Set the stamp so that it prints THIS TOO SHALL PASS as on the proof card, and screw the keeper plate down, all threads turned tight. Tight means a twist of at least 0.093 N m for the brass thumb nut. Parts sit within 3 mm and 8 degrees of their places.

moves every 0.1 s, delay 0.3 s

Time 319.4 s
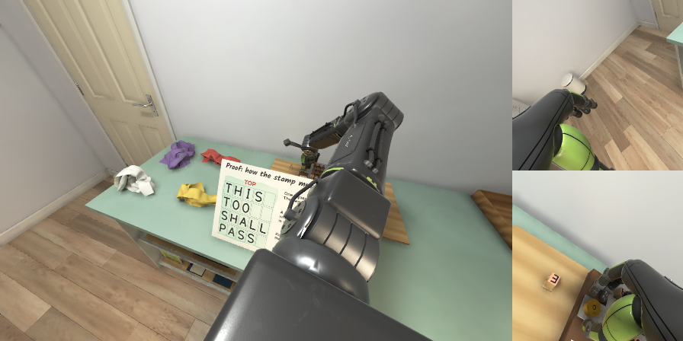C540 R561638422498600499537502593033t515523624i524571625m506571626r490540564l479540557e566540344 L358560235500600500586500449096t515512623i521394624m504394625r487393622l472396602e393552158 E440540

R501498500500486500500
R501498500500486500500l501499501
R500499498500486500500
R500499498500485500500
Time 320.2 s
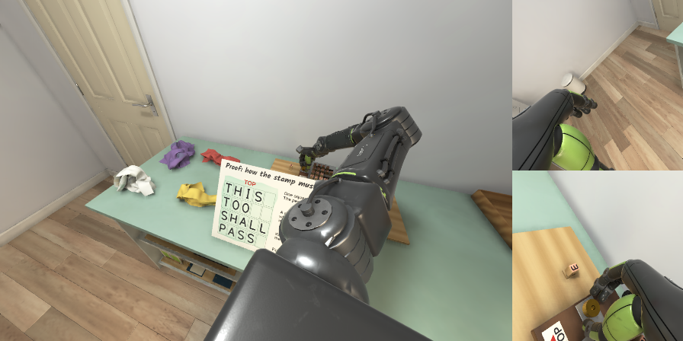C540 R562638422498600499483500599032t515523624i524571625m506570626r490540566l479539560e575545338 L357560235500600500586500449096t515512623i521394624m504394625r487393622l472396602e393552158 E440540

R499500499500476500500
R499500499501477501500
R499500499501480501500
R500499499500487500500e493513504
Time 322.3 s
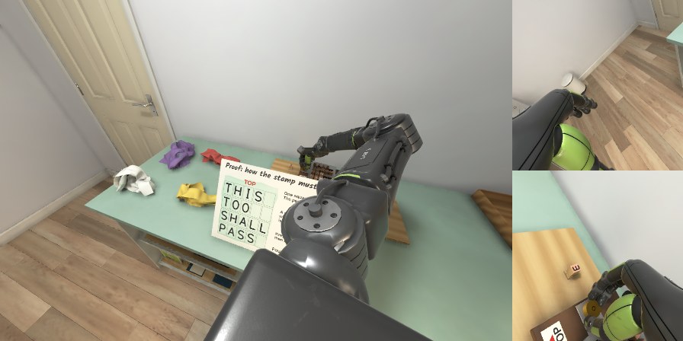C540 R562638422497600500486500599017t514529624i523562625m507561625r490540564l479539558e576547337 L357560234500600500586500449096t515512623i521394624m504394625r487393622l472396602e393552158 E440540

R501500498500526500500m500491496r500500497l500500498
R501500499500534500500
R501500499500543500500r500501497l500501498
R501500499500547499500
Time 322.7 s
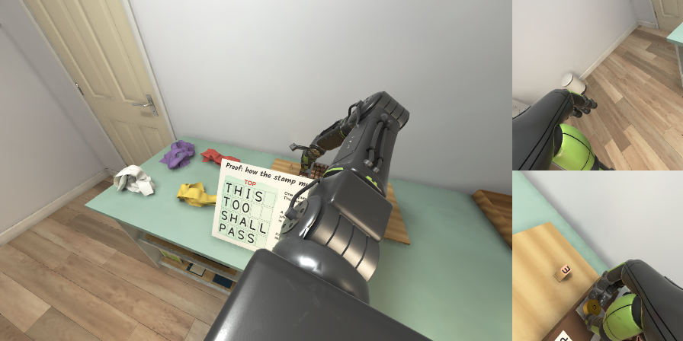C540 R562638422498600499516501599016t514531624i524563625m506561626r490540561l479539555e568539343 L357560234500600500586500449096t515512623i521394624m504394625r487393622l472396602e393552158 E440540

R501499499499547499500
R501499498499544500500r499501499l500501499
R501499498500540500500
R501499497499533500500
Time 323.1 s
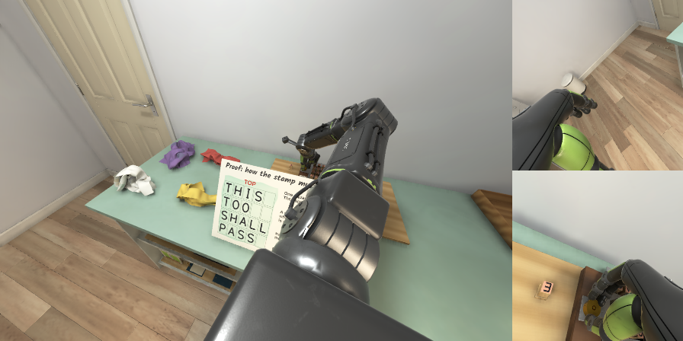C540 R562639422498600500575501566016t514530624i523562625m506561625r490541558l479540552e564548347 L358560235500600500586500449096t515512623i521394624m504394625r487393622l472396602e393552158 E440540

R501499497499525500500r500501499l500501499
R501499497499516500500
hold
hold
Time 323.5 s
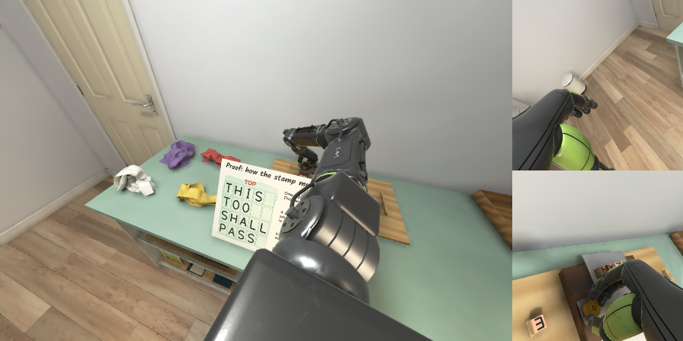C540 R562639422498600500598502518016t514530624i524562625m506561625r490542557l478541552e558559350 L358560235500600500586500449096t515512623i521394624m504394625r487393622l472396602e393552158 E440540

R500499498501498499500t502516495i499493498m500492497r500501500
R500499498501495499500t500507498i500497499m500497499
R501498498500488500500t500499500i500501500m500501500r500499500
R501497499500480500500t499497500i500502500m500503500r500499500
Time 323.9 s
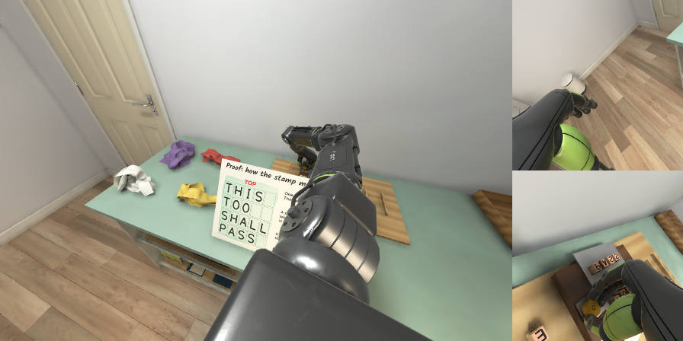C540 R562639422498600500600502509016t515530624i524562625m506561625r490542556l478542551e557560350 L358560234500600500586500449096t515512623i521394624m504394625r487393622l472396602e393552158 E440540

R500496499500470500500t499496500i500504500m500505500
R500496499500462501500t499494500i500507500m500509500r500499502l500499501
R500497499500455501500t500496500r500499506l501498505
R500498499500451500500m500504500r500499506l500499504
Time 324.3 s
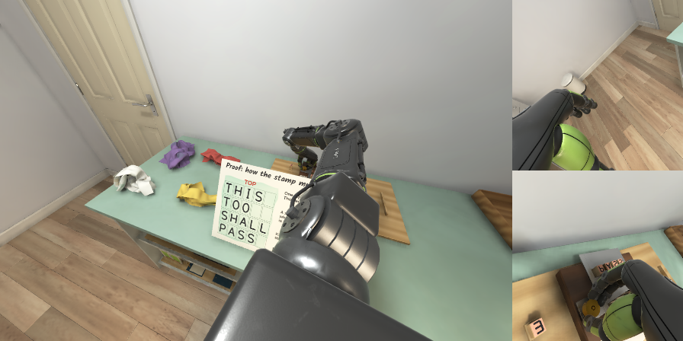C540 R562638422499600500595501532021t515528624i524564625m506563625r490542556l478542551e562552348 L358560234500600500586500449096t515512623i521394624m504394625r487393622l472396602e393552158 E440540

R500498499500452500500i500501500l501498504
R500498498500457501500r500500502l501498503
R500498499500468501500r500500502l501499503
R501498500500479501500r500500502
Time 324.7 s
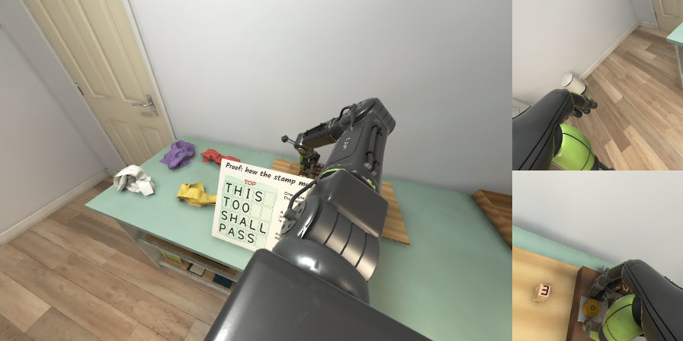C540 R562638422499600500560501580032t514523624i524570625m506571625r490541561l478540555e565542345 L358560234500600500586500449096t515512623i521394624m504394625r487393622l472396602e393552158 E440540

R501498500501486501500r500500502
R501497500501487500500r500500502l500500501
R501497499501487500500l500500501
R500498498500487500500l500500501
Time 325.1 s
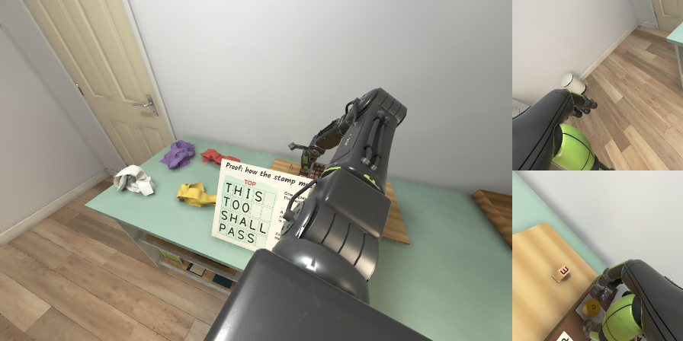C540 R562638422498600499511501599032t514523624i524571625m506571625r490540564l479539558e567538343 L357560235500600500586500449096t515512623i521394624m504394625r487393622l472396602e393552158 E440540

R500499499500486499500
R500499499500485500500
R500499499500484500500
R499499499500484500500
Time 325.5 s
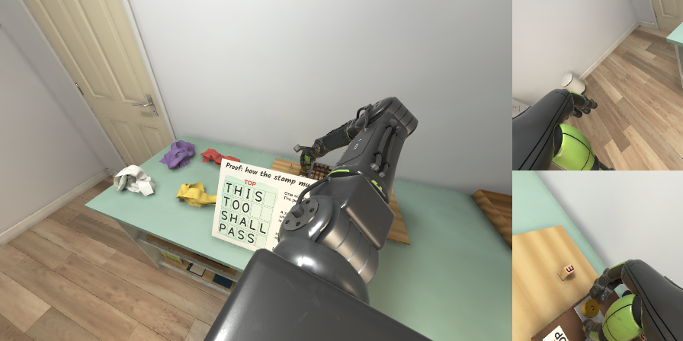C540 R562637422498600500494500600032t514523624i524571625m506571625r490540566l479539559e573542339 L358560235500600500586500449096t515512623i521394624m504394625r487393622l472396602e393552158 E440540

R499500499500481500500
R500500498500477500500
R500500499500476500500
R500500499500478500500
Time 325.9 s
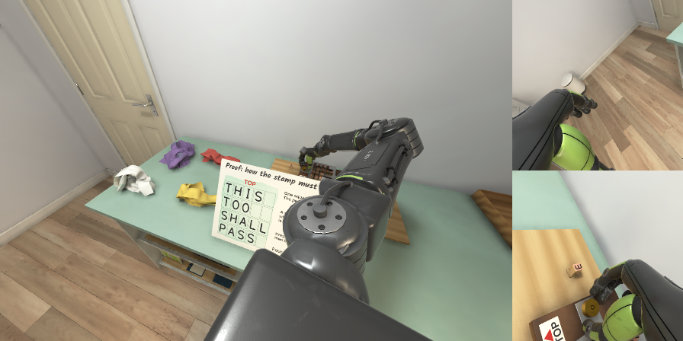C540 R562638422498600500472500596032t514523624i524571625m506571625r490540566l479539559e579551335 L357560235500600500586500449096t515512623i521394624m504394625r487393622l472396602e393552158 E440540

R499499499501483500500
R499498499501491500500
hold
hold
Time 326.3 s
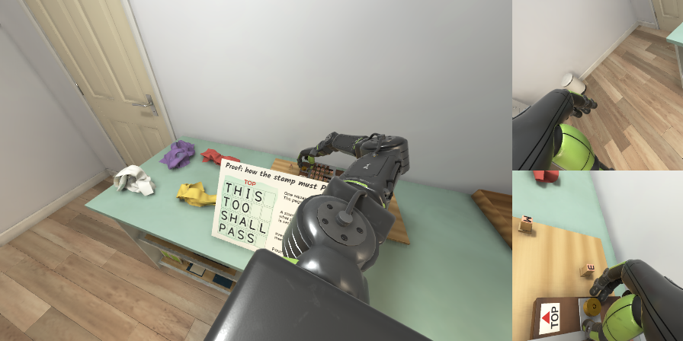C540 R562639422498600499441500581032t514523624i524571625m506571625r490540566l479539559e578562336 L357560235500600500586500449096t515512623i521394624m504394625r487393622l472396602e393552158 E440540

hold
R500499499500501500500t501505500i500495500m500495500
R500499499500503500500
R500499499500506500500t500505500i500495500m500495500
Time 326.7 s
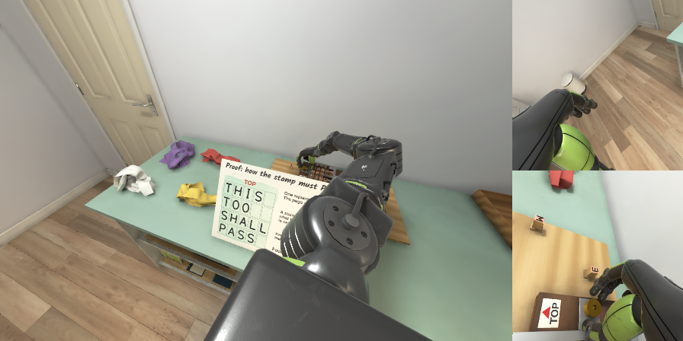C540 R562639422498600500435499576032t514523624i524571625m506571625r490540566l479539559e577563337 L357560234500600500586500449096t515512623i521394624m504394625r487393622l472396602e393552158 E440540

R501499498500509500500t500504500i500495500m500495500
R500498498500514500500t500504500i500495500m500495500
R500498499500520500500t500499500i500495500m500497500
R500499499500525500500t500503499i499498499m500498499
